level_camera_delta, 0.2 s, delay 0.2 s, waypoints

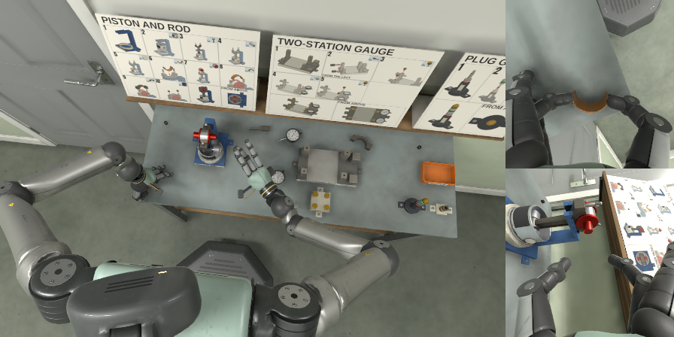R -46 1124 367, -63 -3 78, 6 -100 1, 54, tips 0 -37 145, 23 103 129, 0 35 147, -23 103 129. L -383 1295 287, 6 100 -5, -61 0 -79, 43, tips 0 32 129, 23 -84 143, 0 -29 130, -23 -87 141. Base. Camera 1307, 0 96 27, 100 0 0

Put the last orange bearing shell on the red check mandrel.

R499500500500500500499i500500500m500500500r500500500 L500495500500499499486t500494498i500503501m500508497r500499499 B500499500
